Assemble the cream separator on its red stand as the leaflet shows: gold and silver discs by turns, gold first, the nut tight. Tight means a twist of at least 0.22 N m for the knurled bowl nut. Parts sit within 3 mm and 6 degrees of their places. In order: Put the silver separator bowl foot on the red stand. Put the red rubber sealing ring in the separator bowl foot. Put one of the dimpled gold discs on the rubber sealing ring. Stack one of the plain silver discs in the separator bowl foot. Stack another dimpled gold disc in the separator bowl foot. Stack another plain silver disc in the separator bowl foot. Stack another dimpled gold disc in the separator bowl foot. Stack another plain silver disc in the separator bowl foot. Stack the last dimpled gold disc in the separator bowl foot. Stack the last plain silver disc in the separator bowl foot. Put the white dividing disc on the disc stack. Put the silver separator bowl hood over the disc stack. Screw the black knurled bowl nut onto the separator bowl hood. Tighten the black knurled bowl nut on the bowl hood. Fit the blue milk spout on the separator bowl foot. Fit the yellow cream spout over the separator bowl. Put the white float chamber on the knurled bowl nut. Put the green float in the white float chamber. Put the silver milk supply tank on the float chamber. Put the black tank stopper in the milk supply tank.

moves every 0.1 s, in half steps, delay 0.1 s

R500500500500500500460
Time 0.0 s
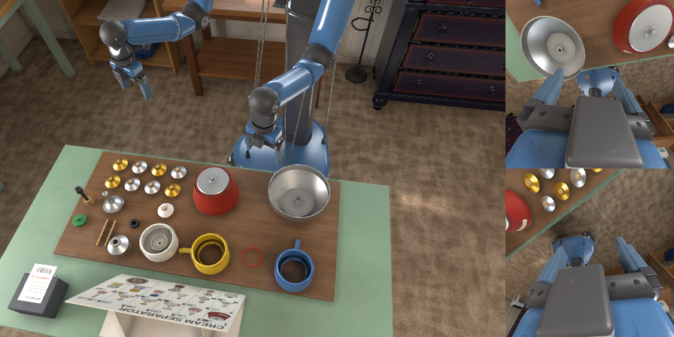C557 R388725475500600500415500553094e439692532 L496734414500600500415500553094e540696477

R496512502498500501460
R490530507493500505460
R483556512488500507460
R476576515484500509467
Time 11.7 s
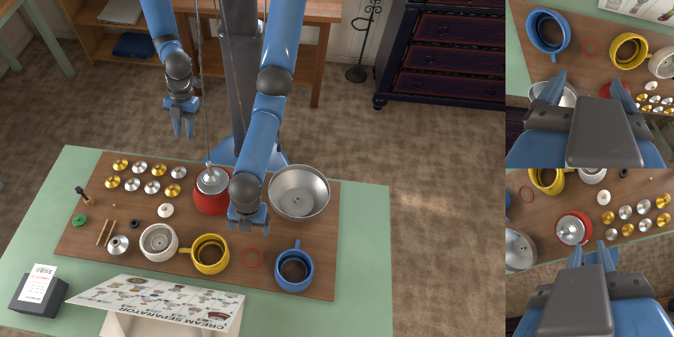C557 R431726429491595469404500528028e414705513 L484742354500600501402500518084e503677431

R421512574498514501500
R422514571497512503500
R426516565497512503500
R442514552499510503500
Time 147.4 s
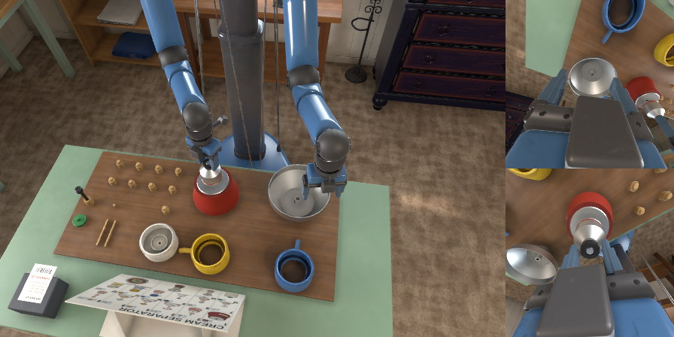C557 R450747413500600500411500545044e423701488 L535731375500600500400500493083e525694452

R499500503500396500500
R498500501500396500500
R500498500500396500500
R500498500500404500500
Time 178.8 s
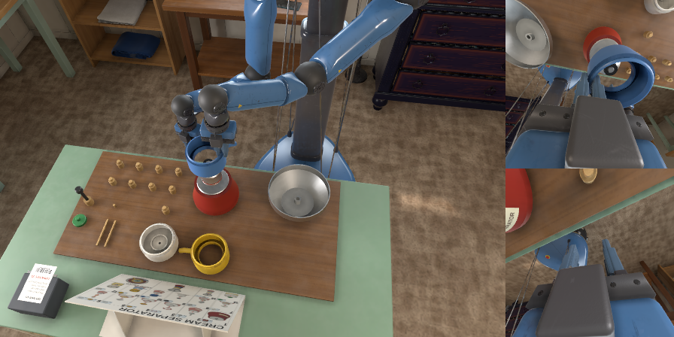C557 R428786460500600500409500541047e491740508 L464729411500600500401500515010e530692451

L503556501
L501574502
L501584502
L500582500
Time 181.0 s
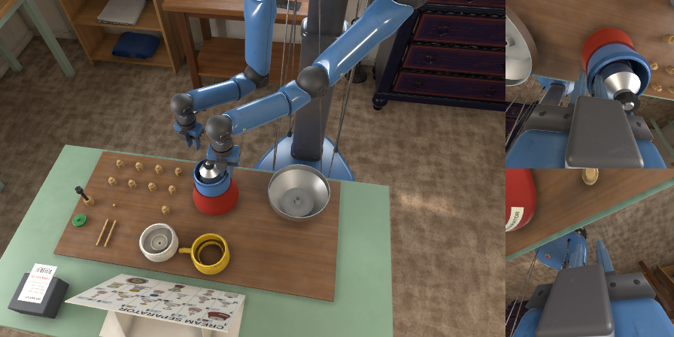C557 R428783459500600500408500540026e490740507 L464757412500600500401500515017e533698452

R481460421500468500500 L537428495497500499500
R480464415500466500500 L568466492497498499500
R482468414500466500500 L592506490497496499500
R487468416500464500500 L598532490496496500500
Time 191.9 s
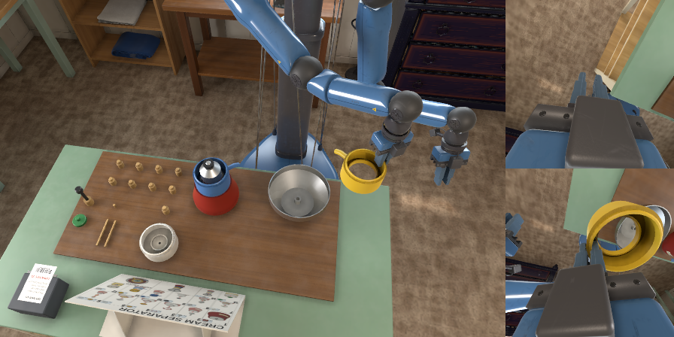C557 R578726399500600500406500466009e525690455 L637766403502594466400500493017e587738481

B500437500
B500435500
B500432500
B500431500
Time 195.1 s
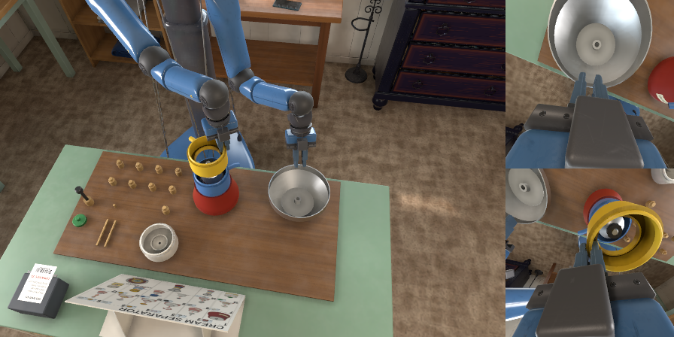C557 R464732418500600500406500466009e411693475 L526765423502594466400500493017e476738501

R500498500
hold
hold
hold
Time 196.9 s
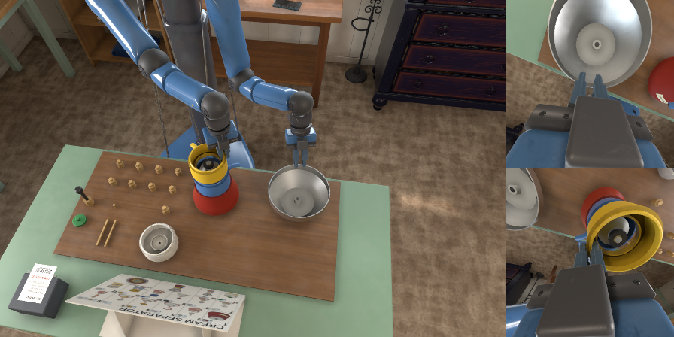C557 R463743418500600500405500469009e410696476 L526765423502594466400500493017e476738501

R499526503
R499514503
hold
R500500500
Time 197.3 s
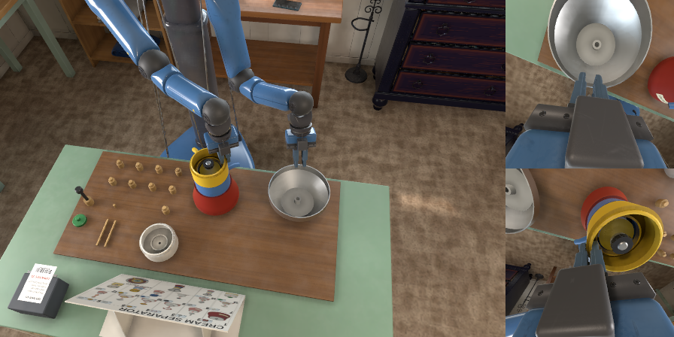C557 R463748418500600500405500469009e409698477 L526765423502594466400500493017e476738501

hold
hold
R500500500500500500517
hold
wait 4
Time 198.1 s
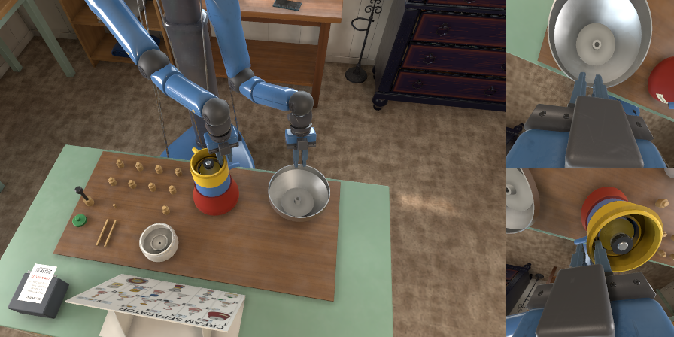C557 R463748418500600500405500469027e409698477 L526765423502594466400500493017e476738501

R498488501
R498466501
R497442499
R494418496500498500500
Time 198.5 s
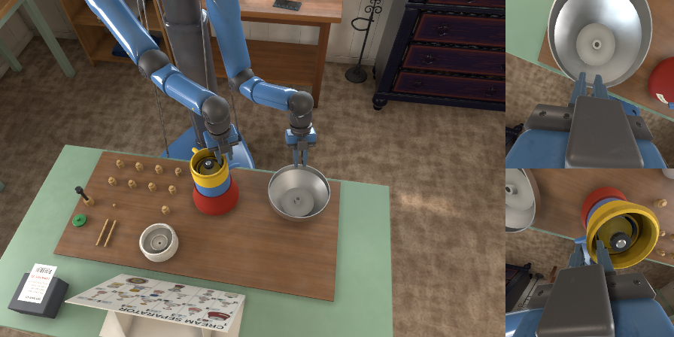C557 R463745418500600500405500469026e410697477 L526765423502594466400500493017e476738501

R478422485500490500500
R454448470500478500500
R434480459501470502500
R425504454501466502500
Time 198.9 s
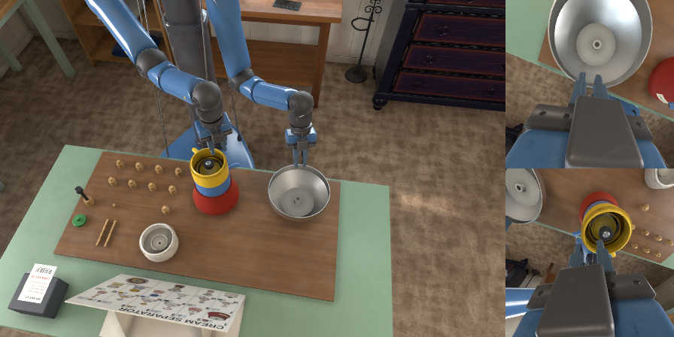C557 R456729414500600500409500458026e406695472 L526765423502594466400500493017e476738501

R425518454500464500500
R425522459500466500500
R425522463500466500500
R424526466500466500500
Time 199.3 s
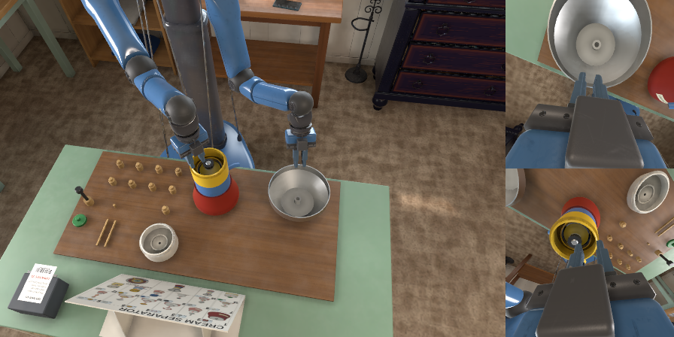C557 R439733404500600500424500436026e397698468 L526765423502594466400500493017e476738501

R421532469498466501500
R419536474498466501500
R418544483501466502500
R420554491500468500500
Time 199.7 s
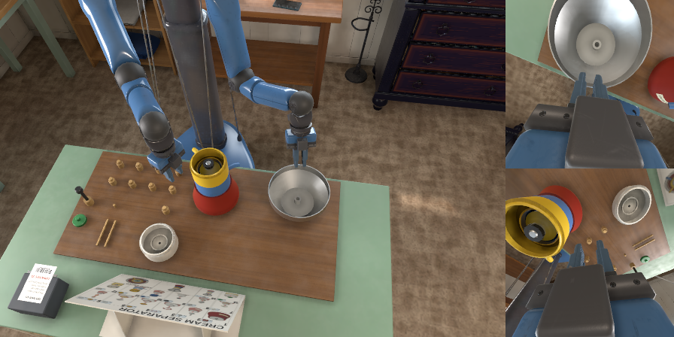C557 R424739398500600500441500420026e390702467 L526765423502594466400500493017e476738501

R424562496500470500500
R429568496500472500500
R433574492498474501500
R439580490498476501500
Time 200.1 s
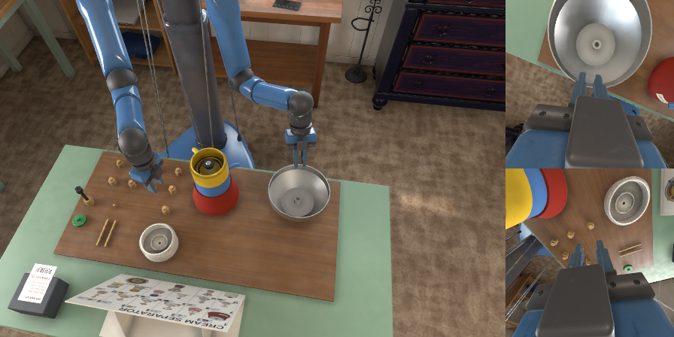C557 R407753396500600500461500408026e380710470 L526765423502594466400500493017e476738501

R445578489500478500500
R451574489500480500500
R463560490498484501500
R478538494498490501500
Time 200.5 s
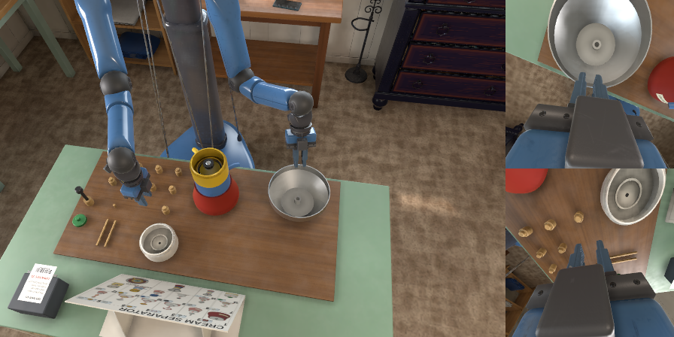C557 R394771394500600500478501402026e374713471 L526765423502594466400500493017e476738501

R489518496
R497506499
hold
hold
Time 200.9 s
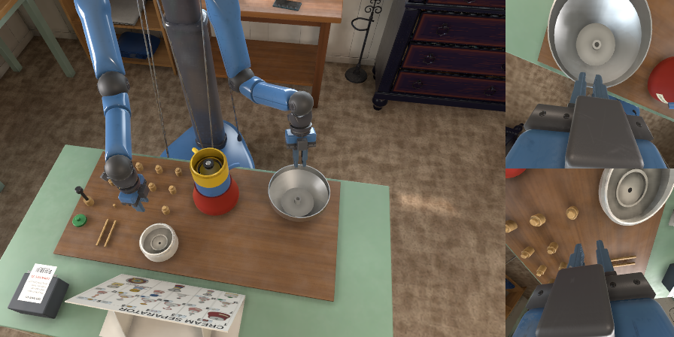C557 R391776393500600500483500402026e372713470 L526765423502594466400500493017e476738501

hold
B502504500
B508515500
B516528499
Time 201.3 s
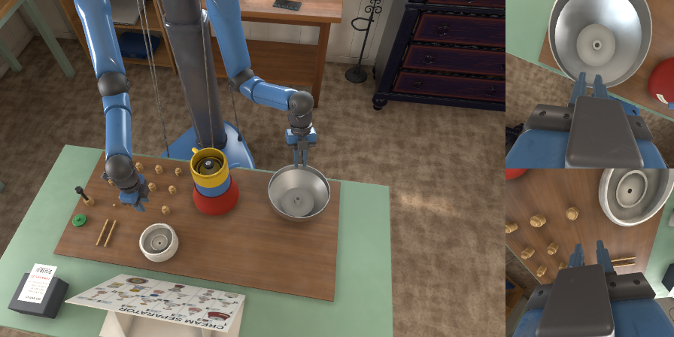C557 R392776392500600499482500402026e373713470 L527765423503594465400500493017e477738500

B521536499
B520536499
B516528500
R495498504500498500500 B508514500
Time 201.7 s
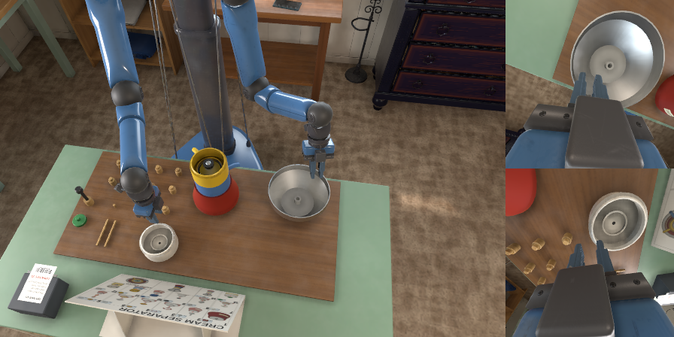C557 R406777380500600500482500402026e385713460 L541767410502594466400499493017e489738490

hold
hold
hold
hold
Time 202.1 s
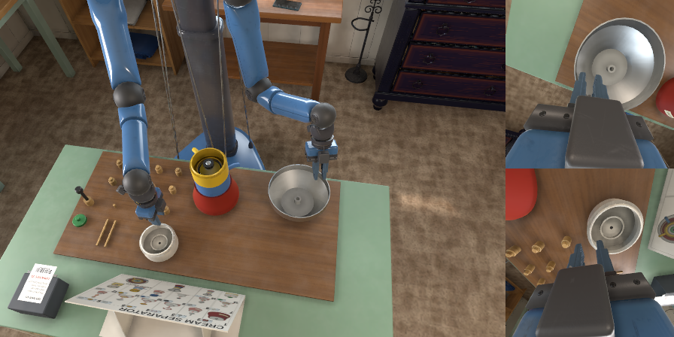C557 R406776380500600500483500401026e388713457 L541765411503594465400500493017e492738487

hold
R507502495
hold
hold
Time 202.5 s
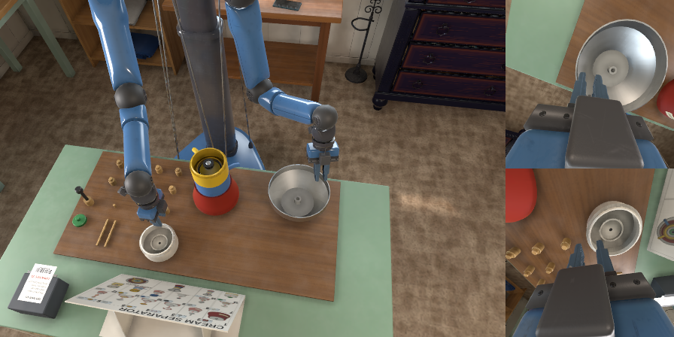C557 R408777379500600500483500401026e388713457 L542766409502594466400500493017e492738487

hold
R501514502
R503532501
R504530498
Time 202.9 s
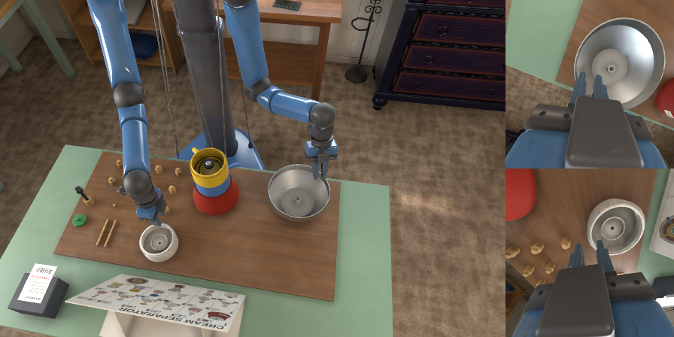C557 R407780380500600500483500401026e388713457 L541765410502594466400500493017e492738488

R502520499500502500500
hold
hold
hold
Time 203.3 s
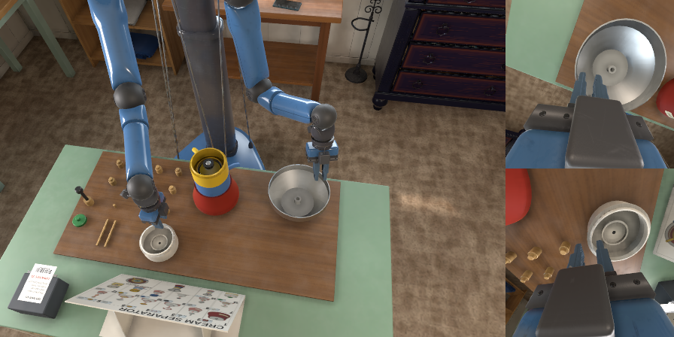C557 R407782380500600500482500402026e389712457 L542765410502594466400500493017e492738487

R500500500
hold
hold
R502500499
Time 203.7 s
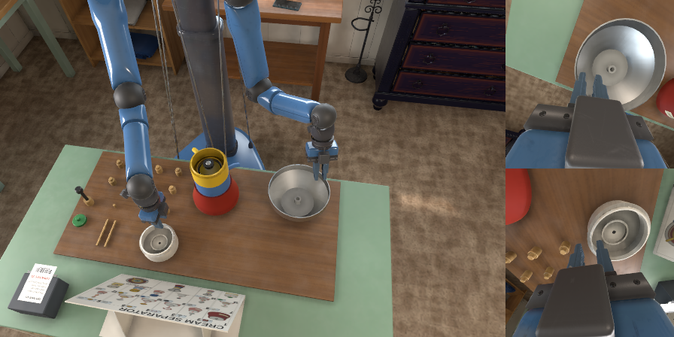C557 R407782380500600500482500402026e389712457 L542766410502594466400500493017e492738487

R502500499
hold
hold
R502520499
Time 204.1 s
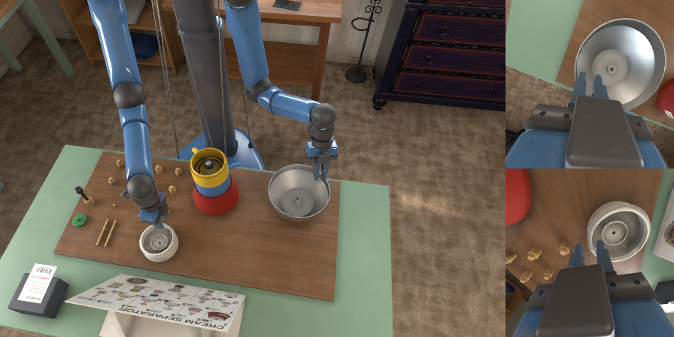C557 R407782380500600500482500402026e389712457 L542765410502594466400500493017e492738487

R501538497
R499538498
R500526500
R500514500
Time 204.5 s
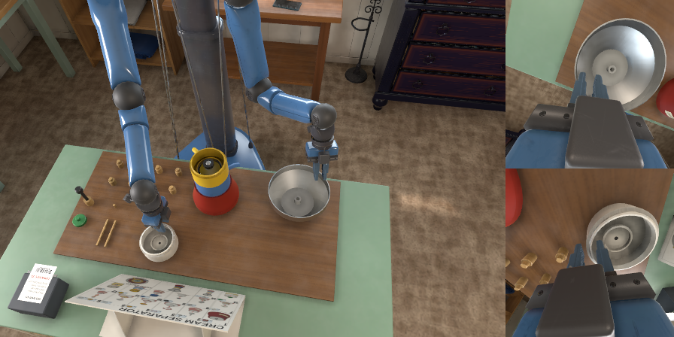C557 R407790379500600500482500402026e389709454 L542765410502594466400500493017e492738487

hold
hold
hold
R500500500500500500474
hold
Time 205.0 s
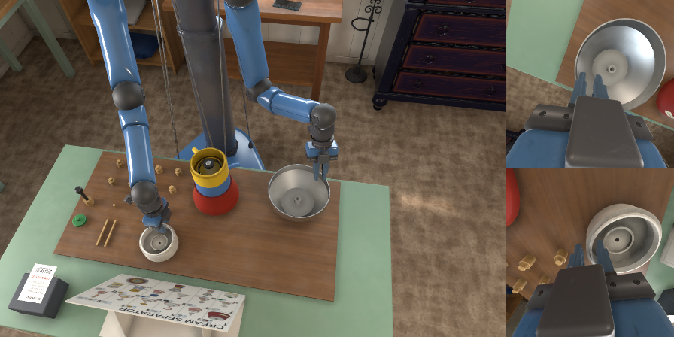C557 R407791379500600500482500402026e390708454 L542765410502594466400500493017e492738487

R500498500
hold
hold
hold
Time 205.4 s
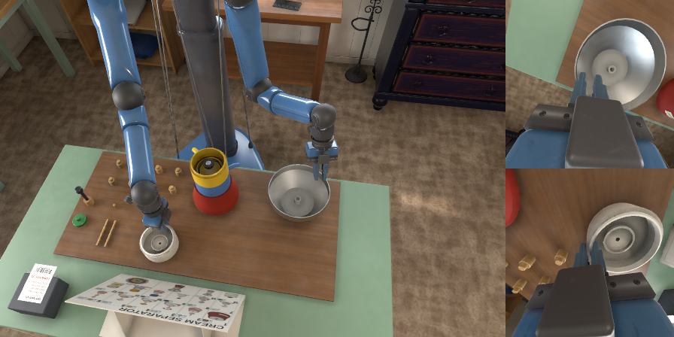C557 R407791379500600500482500402010e390708454 L542765410502594466400500493017e492738487

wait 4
R501498502
hold
hold
hold
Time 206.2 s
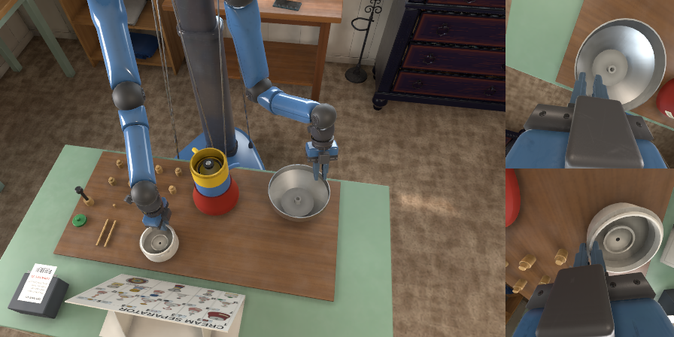C557 R408791379500600500482500402010e390709454 L542765410502594466400500493017e492738487

R500494500 L500496500
R500482500e500484500 L500482500e500484500
R498466501e500466500 L500466500e500466500
R498452501e499460503 L501454502e500458500
R499446503e499466507 L499448503e503458497
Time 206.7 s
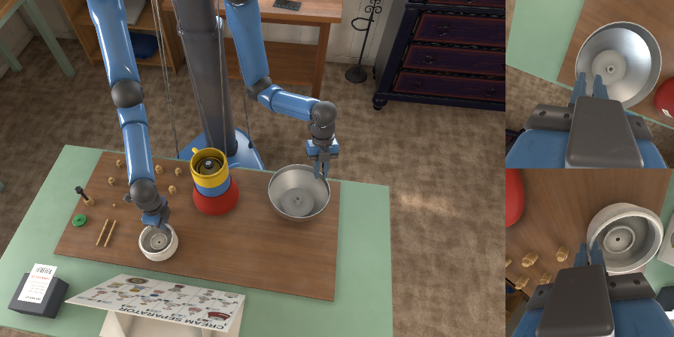C557 R408787379500600500482500402010e390705454 L542761410502594466400500493017e492734487

R501450502e500464504 L500450500e501460497
R500458500e500460500 L500460500e500460500
R499460498e500458500 L500462500e500460500
R499464498e501458497 L500464500e498460501
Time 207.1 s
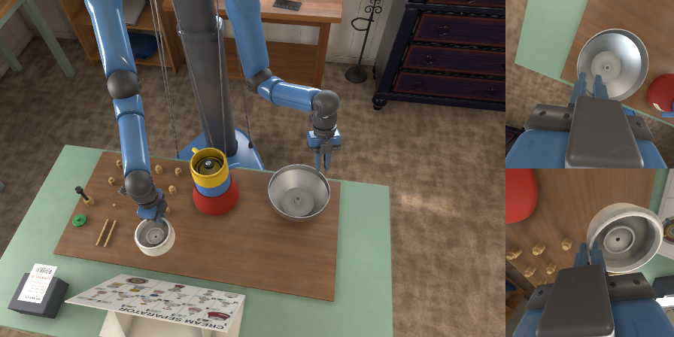C557 R407776380500600500482500402010e389697455 L542751410502594465400500493017e492725487

R500474500e502456495 L501474502e497464503
hold
hold
hold
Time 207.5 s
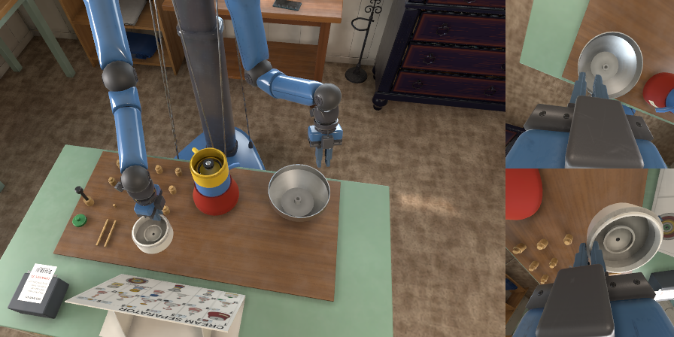C557 R407771379500600500482500402010e389688454 L542746410502594466400500493017e492718487

hold
hold
R503474503498502501500
R509450505498506501500
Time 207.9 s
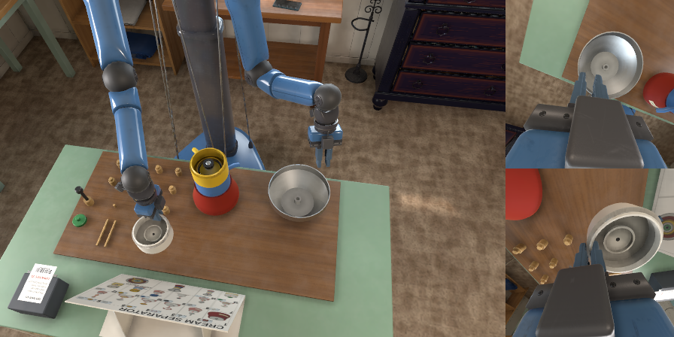C557 R407771379500600500482500402010e389689454 L542746410502594466400500493017e492718487

R523438514500518500500
R537432521500530500500
R544432525500534500500
R544436526502534499500 L500500500
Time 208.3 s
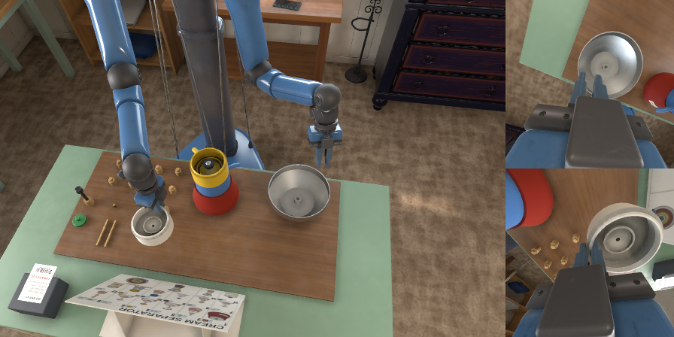C557 R412758382500600499469499405010e391694459 L542746410502594466400500493017e492718487

R546440526502536499500
R545444524500536500500
R544448525500536500500
R544450526500536500500
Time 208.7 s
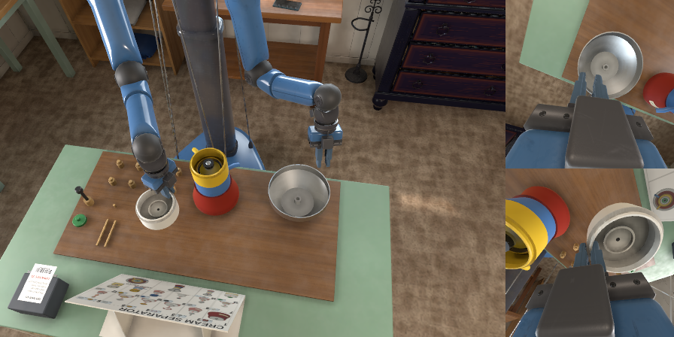C557 R422744388500600500444499417010e395696462 L542746410502594466400500493017e492718487

R546456526500536500500
R545462524500534500500
R544468525500534500500
R544474525500536500500
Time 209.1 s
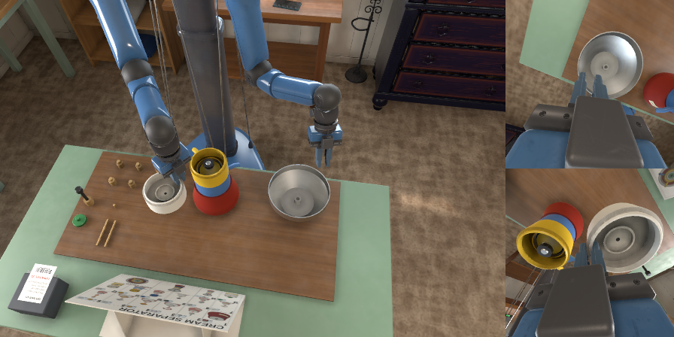C557 R432735393500600500424499435010e400695464 L542746410502594466400500493017e492718487

R544482526500536500500
R545488524500534500500
R544492525500534500500
R544494526499536498500
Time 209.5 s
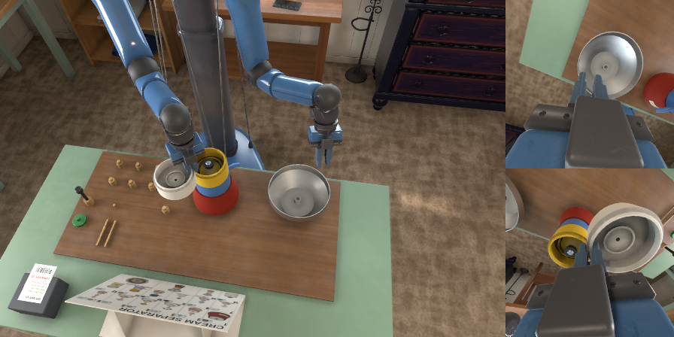C557 R442731399499600500409499459010e405695466 L542746410502594466400500493017e492718487

R544500526499536498500
R545502524500534500500
R544504525500534500500
R544508525500536500500
